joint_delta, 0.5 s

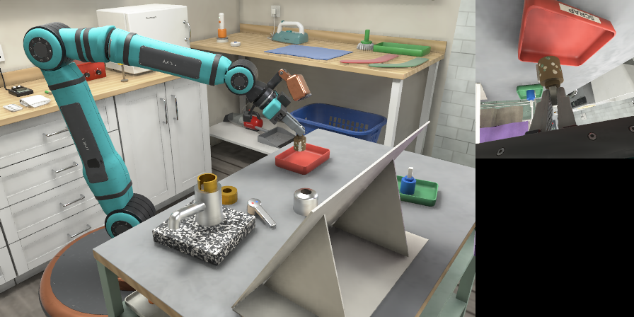R joints -19 -19 123 1 29 -2, 585 178 118, 69 24 -68, -33 94 0, 9. Camera 933 -883 551, -42 80 -43, 89 45 -3

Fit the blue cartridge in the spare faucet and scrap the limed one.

R472527538491435517491
